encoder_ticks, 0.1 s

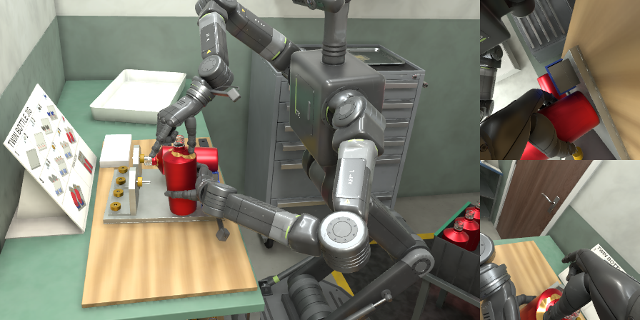R joints 130 5 -114 104 67 -48 89, 465 128 225, 17 10 -98, 86 46 20, 70, tips 12 -11 123, 16 105 124, 6 44 74, -10 41 66, -22 39 59. L joints 45 58 -59 114 128 -32 -152, 444 80 95, 73 -62 -29, 66 75 4, 67, tips 15 -1 124, 20 -83 126, 4 -82 126, -13 -83 122, -28 -87 109. Torso joints 249. Base. Camera 554 1194 762, -21 -86 -46, -98 21 5
3531,2100,752,3232,2815,1497,3059,70,12,-11,123,16,105,124,6,44,74,-10,41,66,-22,39,59,2564,2709,1374,3341,3507,1686,324,67,15,-1,124,20,-83,126,4,-82,126,-13,-83,122,-28,-87,109,249,0,0,2048

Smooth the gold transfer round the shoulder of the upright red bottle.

3532,2103,752,3234,2810,1498,3059,69,12,-10,123,16,105,124,6,44,74,-10,41,66,-21,39,59,2563,2709,1371,3339,3506,1684,328,53,16,-63,108,20,-49,118,5,-61,120,-12,-73,120,-27,-78,111,249,0,0,2048
